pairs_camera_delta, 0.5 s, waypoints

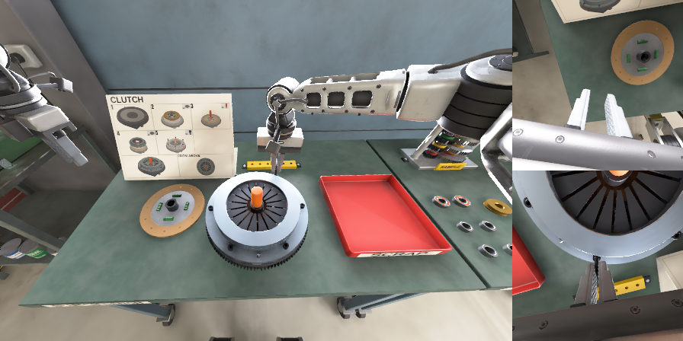R 60 -10 509, 0 71 71, -100 -4 5, 5. L -419 -29 393, 0 71 70, 94 24 -25, 24. Base. Head 0 45. Camera 491, 0 -71 -71

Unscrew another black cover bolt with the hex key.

R: position x=-6 y=+0 z=-4 rotation rx=-0.3 ry=-35.6 rz=-35.3 grip=-5 | L: position x=+0 y=+0 z=+0 | base forward=+0 left=+0 turn_left=+0.0
